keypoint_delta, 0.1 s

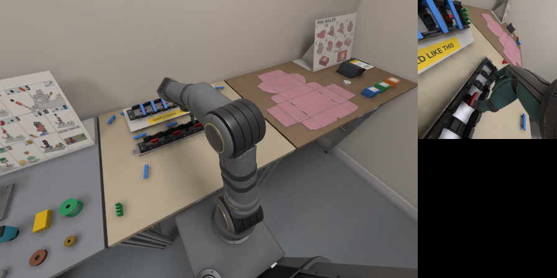R -39 468 482, -1 100 0, 91 1 41, 28, tips 12 12 104, 13 67 105, 5 37 62. Base. Head -27 52. Camera 1375, 0 78 62, 100 0 0

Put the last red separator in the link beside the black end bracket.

R552490512494500510509500492t500500500i500500500m500500500 B500500500
